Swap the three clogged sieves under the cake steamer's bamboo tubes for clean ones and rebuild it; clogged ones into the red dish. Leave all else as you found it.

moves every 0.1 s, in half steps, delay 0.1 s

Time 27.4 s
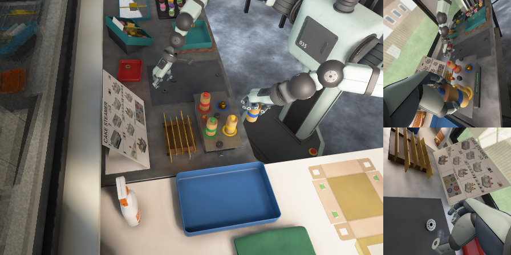C555 R480721463499600500431500428025t513513591i514565591m505537562r492534555e533635531 L560675396500600500587500450028t513482604i519440605m506441605r492464547e645610361

R506532499
R502516502
hold
hold
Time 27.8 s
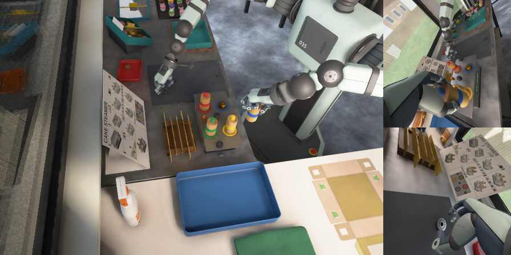C555 R481727462500600500433501426025t513513591i514565591m505537562r492534555e532638528 L560675396500600500587500450028t513482604i519440605m506441605r492464547e645610361

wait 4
R500508502t500503500i500496500
R497518504t500505499i500495500
R500522502i500495500
R500516500i500495500
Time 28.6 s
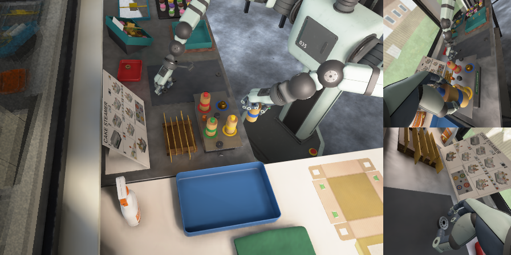C555 R480730463500600500433501426019t513517590i514561592m505537562r492534555e531640527 L560675396500600500587500450028t513482604i519440605m506441605r492464547e645610361

R502508500t500502500i500495500
Ri501495500
Rt501503500i501495500
Rt501504500i501495500
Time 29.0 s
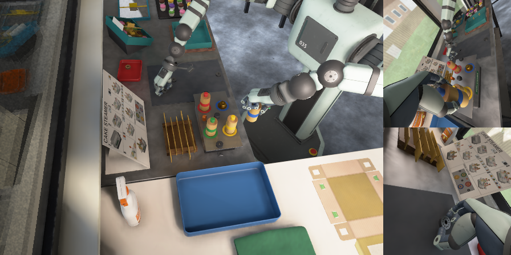C555 R480731463500600500433500426015t513519590i514556591m505537562r492534555e531641527 L560675396500600500587500450028t513482604i519440605m506441605r492464547e645610361

Rt501504500i500496500
Rt500501500i499500500
Rt500503499i500497499m500500499r500500499
Rt500505498i501495498m500500497r500500497
Rt500506498i501493498
R502498502t500506498i501492498m500500497
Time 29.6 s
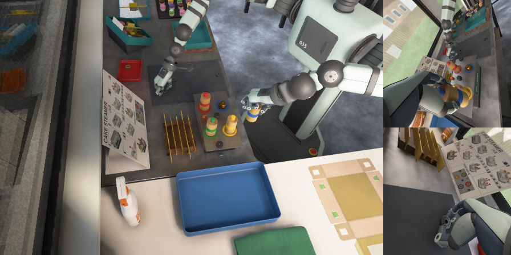C555 R480731463500600500433500426011t514522590i515554591m506537561r492534554e531641527 L560675396500600500587500450028t513482604i519440605m506441605r492464547e645610361

R502484500m500500497r500500498
R504464499i501492497r500500498
R518434493500498502500t500506497m500500497r500500498
R533416488500492502500e512458525
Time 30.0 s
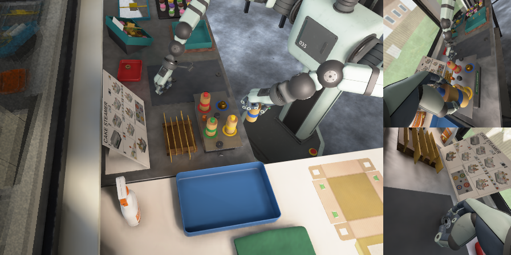C555 R481726463500600500433501426010t514522591i515554592m506537557r492534551e532636529 L560675396500600500587500450028t513482604i519440605m506441605r492464547e645610361

R552408481500478500500m500500498r500500498e515456527
R566412473500466498500m500500498
R577420469500458498500
R583426467500456500500m500501498r500501499
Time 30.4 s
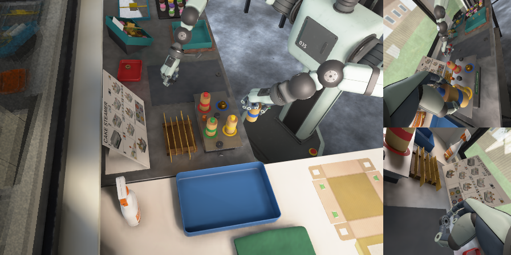C555 R490710459500600500444500417010t514522591i515554592m506537555r492534549e535629534 L560675396500600500587500450028t513482604i519440605m506441605r492464547e645610361

R588432461500456500500 Lt504472490i499515496
R591438458500458498500
R593448450500458498500
R593462446500458500500r500501499e500478469
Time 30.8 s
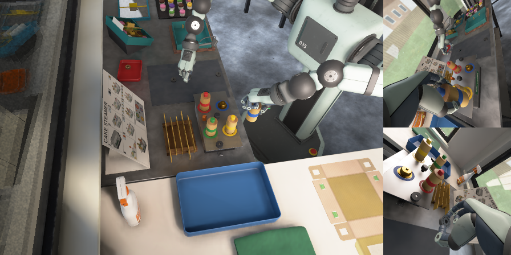C555 R509695451500600500473500404011t514522591i515554592m506538553r492535548e538621535 L560674396500600500587500450028t513481604i520440605m506441605r492464547e645610361

R593476438500466500500e496484457
R590492431500476498500
R586514430498486498500
R577534435
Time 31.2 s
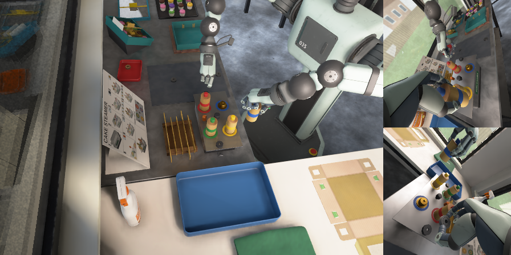C555 R531691436500600501499501400011t514522591i515554592m506538553r492536547e537616523 L560675396500600500587500450028t514481604i520440605m506441605r492464547e645610361

R553548455
R529552477
R511544494
R502532500
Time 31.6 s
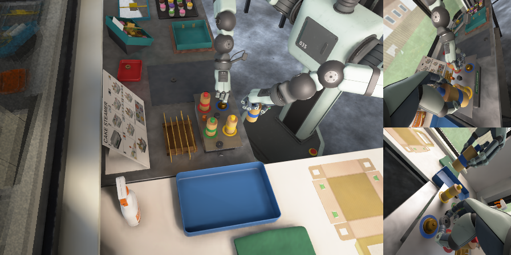C555 R540699428500600501500501400011t514522591i515554592m506538553r492536547e535618514 L560675396500600500587500450028t514481604i520440605m506441605r492464547e645610361

R500518502
hold
R502498502500500502500
hold
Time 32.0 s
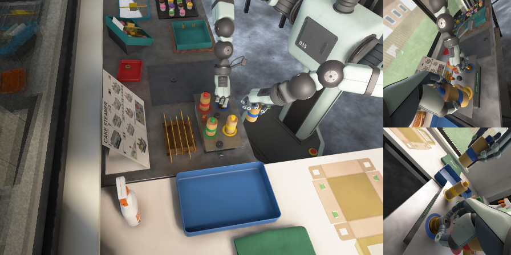C555 R540704427501600500500500400011t514522591i515554592m506538553r492536547e534621513 L560675396500600500587500450028t514481604i520440605m506441605r492464547e645610361

hold
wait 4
R500500500
hold
hold
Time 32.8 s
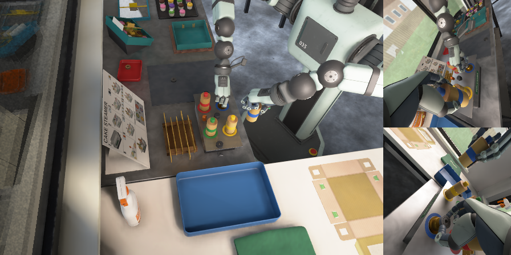C555 R540704427500600500500500400011t514522591i515554592m506538553r492536547e535621513 L560675396500600500587500450028t514481604i520440605m506441605r492464547e645610361

Lt502473491m499513495
hold
R502500502t500507497i502491495r500501500
R503500505i502490495
R503502505
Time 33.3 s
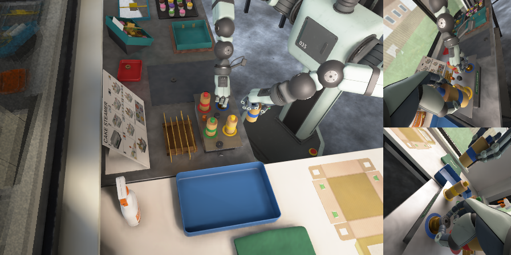C555 R540704428500600500500500400011t514522591i515554592m506538553r492536547e534621513 L560675396500600500587500450028t514481604i520440605m504441605r492464547e645610361

R503502505 Lt501480494i499511497m500509496
R502504502 Lt501481495m500509497
R502504502
R502506500 Li498510498
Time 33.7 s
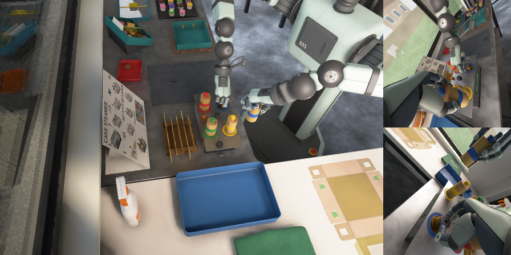C555 R540705428500600500500500400011t514522591i515554592m506538553r492536547e534621513 L560675396500600500587500450028t513482604i521440605m504441605r492464547e645610361

R502506500
R502506502
R502504502
R502504502
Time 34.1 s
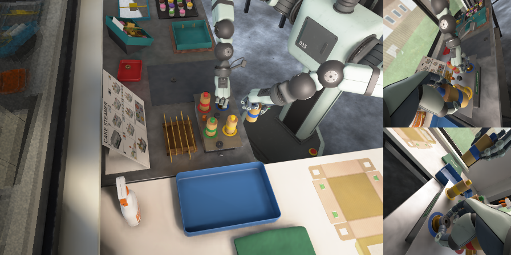C555 R540706428500600500500500400011t514522591i515554592m506538553r492536547e534622513 L560675396500600500587500450029t513482604i520440605m504441605r492464547e645610361

hold
hold
R502504502t500504499i501495498
Rt500500501i500499500
Rt500499500i500501500 Lt500480494m501509497
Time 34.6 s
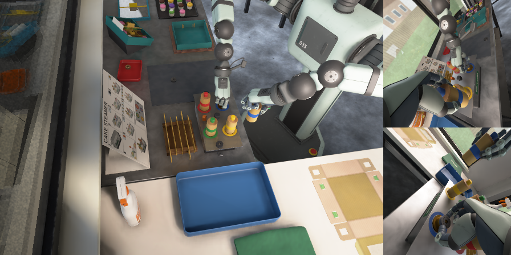C555 R540707428500600500500500400011t514522591i515554592m506538553r492536547e534622513 L560675396500600500587500450029t513482604i520440605m504441605r492464547e645610361

hold
Rt500499499i500501500
Rt500498500i500501500
Rt499494500i499505500
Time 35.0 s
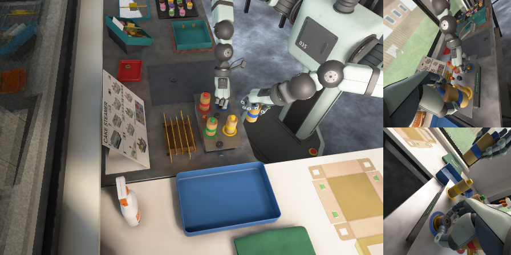C555 R540707428500600500500500400014t514520591i515556592m506538553r492536547e534622513 L560675396500600500587500450029t512482604i520440606m505440605r492464547e645610361

Rt499491500i498510499m500499504r500499504
Rt500495500i499508500m500500505r500498505
Rm500500505r500498506
Rm500500505r500499504
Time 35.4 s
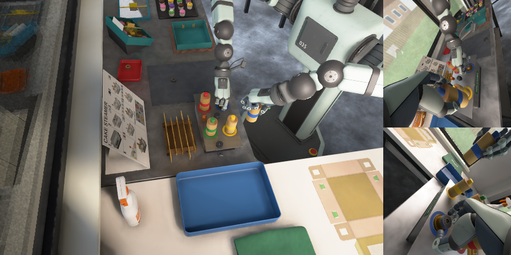C555 R540707428500600500500500400025t514513591i513565592m506538557r492534552e534622513 L560675396500600500587500450029t512482604i520440606m505440605r492464547e645610361

Ri500499500m500499504r500499503
Ri500499500m500499504
Rr500500501
hold
hold
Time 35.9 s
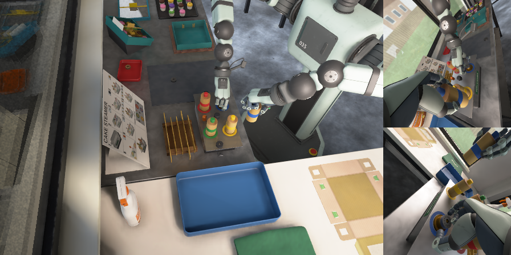C555 R540707428500600500500500400024t514514591i514564592m506536562r492534555e534622513 L560675396500600500587500450029t512482604i520440606m505440605r492464547e645610361

R500486500e499500504
R500464500e504488509
R493442505e511472516 L496500513
R480422511500502500500e515464527 L486498532
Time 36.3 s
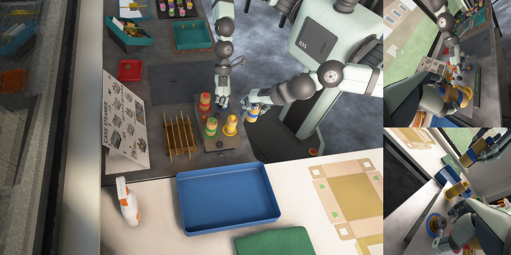C555 R540703428500600500500500400024t514514591i514564592m506536563r492534555e534621514 L560675396500600500587500450029t512482604i520440606m505440605r492464547e645610361

R458418519 L471498556
R434426528500504500500 L460498574t502481495i498511497
R417444533 L454498585
R407460532500504500500 L451498589
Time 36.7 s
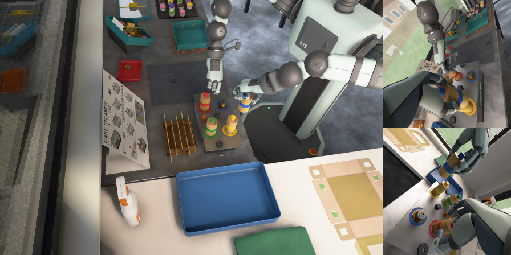C555 R529687432500600500498500400024t514514591i514564592m506536563r492534555e538614521 L553675408500600500587500450029t512482604i520440605m505440605r492464547e637608365

R401476531500504500500 L453504587
R397486530500504500500 L454514583e426506547
R399494528500504500500 L465532567
R402496527502504500500 L481558537
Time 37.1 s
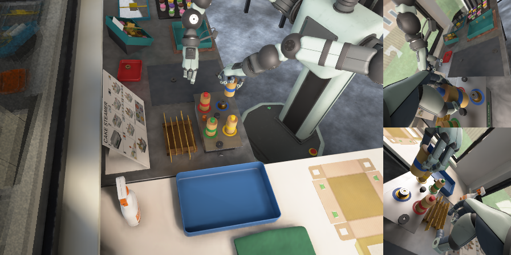C555 R507682439500600500495500400024t514514591i514564592m506536563r492534555e538615524 L543677427500600500587500450029t513482604i520440605m505440605r492464547e621606376

R414494523502504500500 L494566513
R438492517 L502552500
R463492512 L504536499
R487496506 L504526501
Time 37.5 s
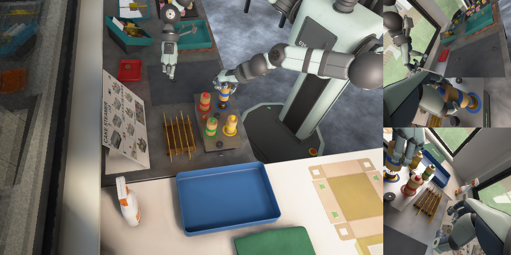C555 R491681444501600500494500400024t514514591i514564592m506536563r492534555e536616520 L541689430500600500587500450029t513482604i520441605m505440605r492464547e614612378

R500498502 L504520501
hold
hold
hold
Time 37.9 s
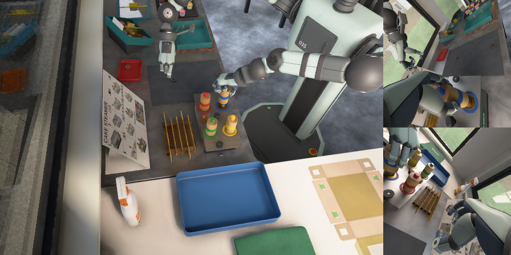C555 R490681444500600500493501400024t514514591i514564592m506536563r492534555e536617519 L541692430500600500587500450029t513482604i520441605m505440605r492464547e613614377

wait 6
R504498499 L502498498
hold
hold
hold
L504502499
L504506499
L504508499
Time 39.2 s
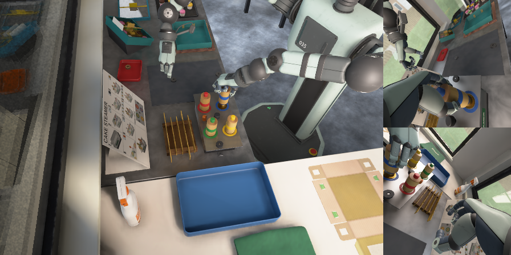C555 R490681444500600500493500400024t514514591i514564592m506536563r492534555e536617519 L541693429500600500587500450029t513482604i520441605m505440605r492464547e613614377

L504508501
L502510500
L502510500
L502508498
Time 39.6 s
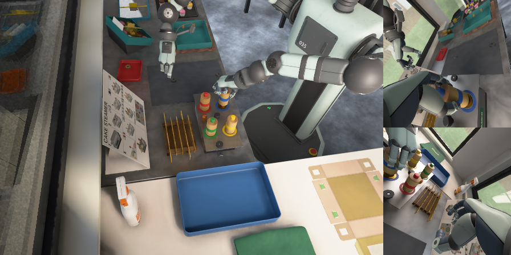C555 R490681444500600500493501400024t514514591i514564592m506536563r492534555e536617519 L541695430500600500587500450029t513482604i520441605m505440605r492464547e612616377

L502508498
L502510500
L502510500
L502510500
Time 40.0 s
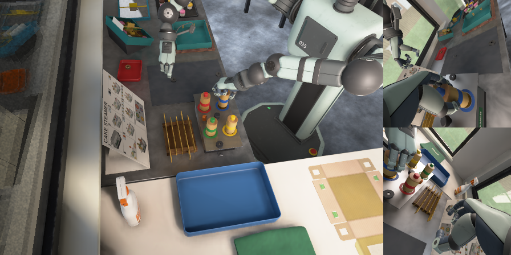C555 R490681444500600500493501400024t514514591i514564592m506536563r492534555e536617519 L541697430500600500587500450029t513482604i520441605m505440605r492464547e612616377

L502508500
L504506499
Lt503480495i498511497
hold
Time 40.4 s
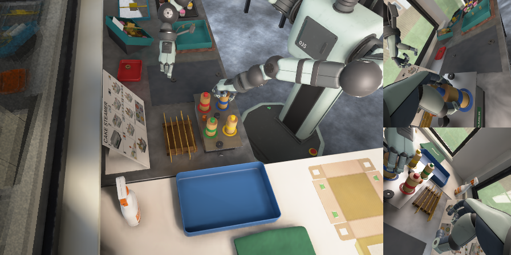C555 R490681444500600500493501400024t514514591i514564592m506536563r492534555e536617519 L541699429500600500587500450029t513482604i520440605m505440605r492464547e611618377

L502498500
hold
Lt501490498i499506499m500504499
L502500500t499500500i501500500m500499500
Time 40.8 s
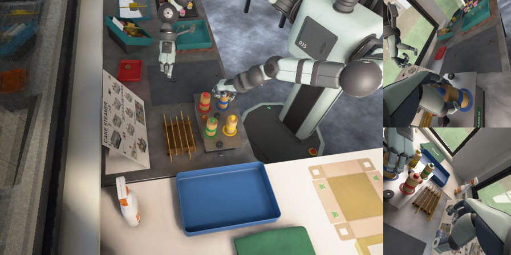C555 R490681444500600500493501400024t514514591i514564592m506536563r492534555e536617519 L541699429500600500587500450029t514482604i520440605m505441605r492464547e611618377

Li500499500
Lt500501500m500499500
Li499499500m500499500
Lt500501500i500499500m500499500
L504484499t500504500i500495500m500495500
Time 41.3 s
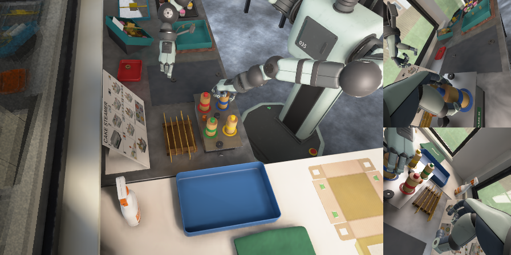C555 R490681444500600500493501400024t514514591i514564592m506536563r492534555e536617519 L541699430500600500587500450033t513484605i520438605m505439605r492464547e611618377

L504462499t500508500i500492500m500492500r500501504e510486500
L498438500i500492500m500492500r500502505e514474503
L492418499t499505500r500502506e517464509
L471424493r500501505e503472519
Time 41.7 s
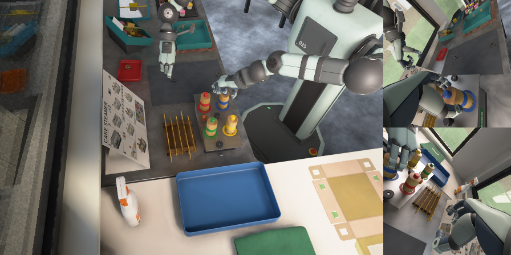C555 R490681444500600501493501400024t514514591i514564592m506536563r492534555e536617519 L541690429500600500587500450048t513491605i520430606m505430605r492466551e614612378

L439456487e476496530
L423492486e457518535
L431520487e454532530
L455538490t500499500
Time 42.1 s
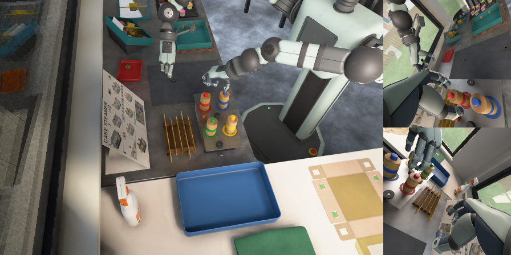C555 R490681444500600500493501400024t514514591i514564592m506536563r492534555e536617519 L530682427500600500587500450051t513493605i520429606m505429605r492467555e610612383

L483550495
L498552498
L502548498
L502534498
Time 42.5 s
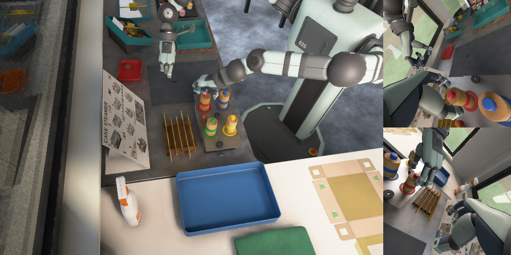C555 R490681444500600500493501400024t514514591i514564592m506536563r492534555e536617519 L523693426500600500587500450050t513492605i520429606m505429605r492466555e604620384

L502516500r500500501
L504502501
hold
hold
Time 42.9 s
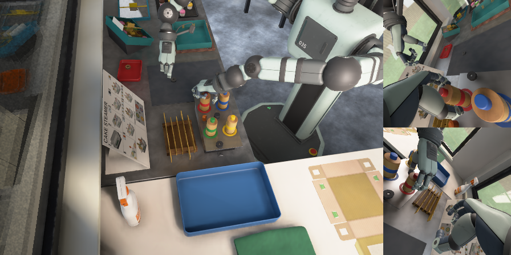C555 R490681444500600500493500400024t514514591i514564592m506536563r492534555e536617519 L523697426500600500587500450050t513492605i520429606m505429605r492467556e603621384

hold
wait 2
L502502500t500497500i500503500m500503500
L500506500t500496500i500505500m500505500
L500508500t500496500
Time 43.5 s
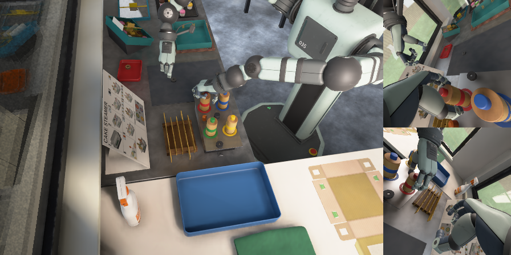C555 R490681444500600500493500400024t514514591i514564592m506536563r492534555e536617519 L523697426500600500587500450047t513491605i520431606m505431605r492466556e603621384

L502508500t500496500i500505500m500505500
L502506500t500496500i500505500m500505500
L502504498t500496500i500506500m500505500
L502502498t500496500i500506500m500505500
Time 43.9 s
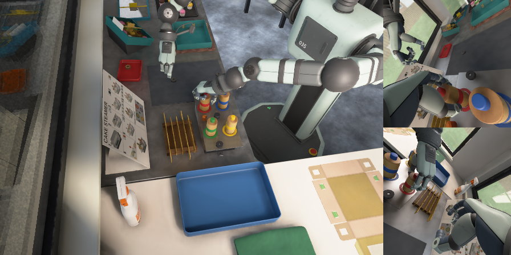C555 R490681444500600501493501400024t514514591i514564592m506536563r492534555e536617519 L523699426500600500587500450036t513486605i520437606m505437605r492466556e603622384

Lt500496500i500506500m500505500
Lt500498500i500501500m500505500
Lt500494499i499504499m500502499
Lt501483496i499509497m500506497r500500498
Lt502473492i498514496m500511495
Lt503472490i498515495m500513495r500500497
L504496501t503472491i498516496
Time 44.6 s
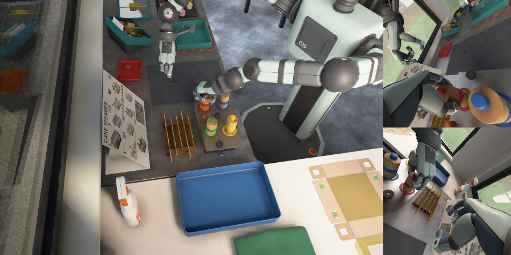C555 R490681444500600500493501400024t514514591i514564592m506536563r492534555e536617519 L523699426500600500587500450029t513482604i520441605m505441605r492466554e602622384

L504480501r500500498
L502460498r500500498
L502446498r500500498
L504442501
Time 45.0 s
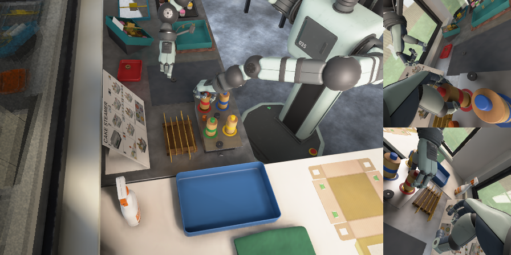C555 R490681444500600501493501400024t514514591i514564592m506536563r492534555e536617519 L523694426500600500587500450028t512482604i521441606m505442605r492466551e604619385

L504442501t503472490r500500498
L502450500
L502468500e501494504
Li498517495r500499498
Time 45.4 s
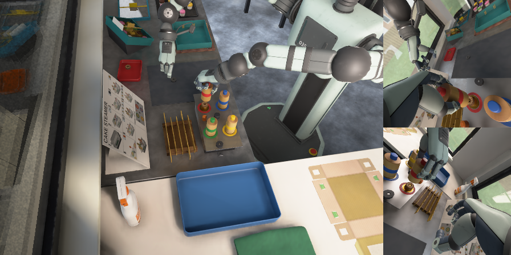C555 R490681444500600500493500400024t514514591i514564592m506536563r492534555e536617519 L523684426500600500587500450028t513482604i521441606m505441605r492466550e606614386

hold
R502498498
hold
Lr500499499
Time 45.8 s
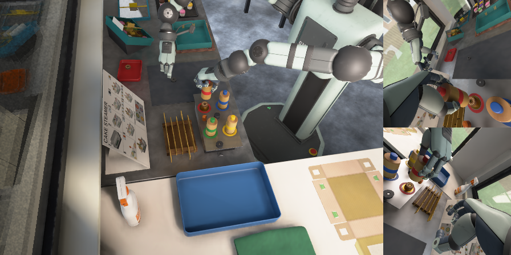C555 R490681444500600501493501400024t514514591i514564592m506536563r492534555e536617519 L523683426500600500587500450028t512482604i521441606m505441605r492465548e606614386

L505486497
L508464489
R515500495500496500500 L520454471
R536502482500488500500 L535462443
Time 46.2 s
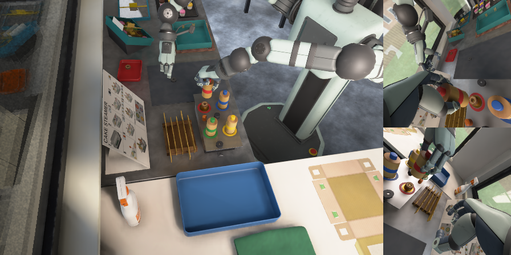C555 R490681444500600501494501400024t514514591i514564592m506536563r492534555e536617519 L524678425500600500587500450028t512482604i521441606m505441605r492465547e607612385

R557508466500476502500 L547478419
R578514451500464502500 L553490410t504472491r499499500
R589520447500458500500e494508468 L553496410e554504447
R591526448500456498500 L550498414e553508453
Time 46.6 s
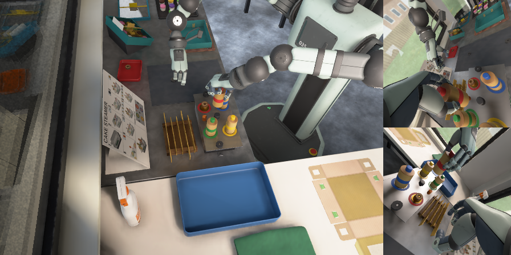C555 R505684434500600501518501402024t514514591i514564592m506536563r492534555e536617515 L535675406499600500587501450028t513482604i521441606m505442605r491464547e622609373

R584538450498454500500 L544500425e545508464
R577552455498454500500 L535500443e533506476
R559558468500462500500 L523498466e519504485
R534556482500476500500
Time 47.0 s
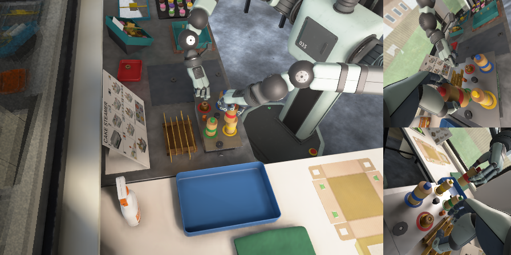C555 R520693426500600500546500411024t514514591i514564592m506536563r492534555e535619508 L541675393499600500587501450028t513482604i521441606m505442605r491464547e629610367

R513546494500488500500 L502498498498500498500
R504536501
R502522502500498500500 Lt505472490
hold
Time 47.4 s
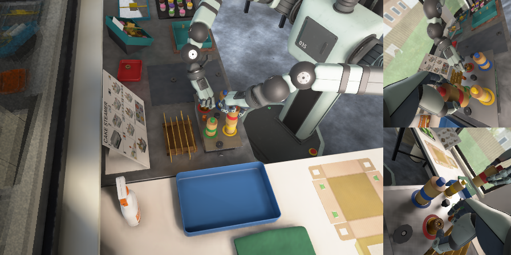C555 R522703424500600500553501415024t514514591i514564592m506536563r492534555e534624502 L542675393501600500587499450028t513482604i521441606m505442605r491464547e630610367

R502500500
hold
hold
hold
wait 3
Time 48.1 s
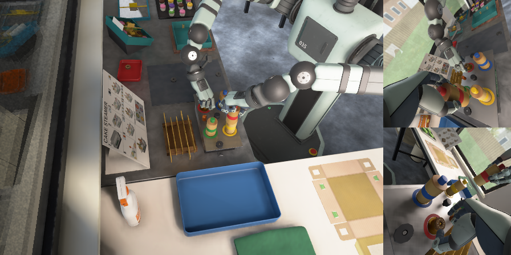C555 R523703424500600500553500415024t514514591i514564592m506536563r492534555e534625502 L542675393501600500587499450028t515482604i521441606m505442605r491464547e630610367

hold
R502498502 L502500502
hold
L502498502t502472490m499511496
L502498502500500502500
hold
R502500502t500502500i500498500
R501506504t500505500i500495500
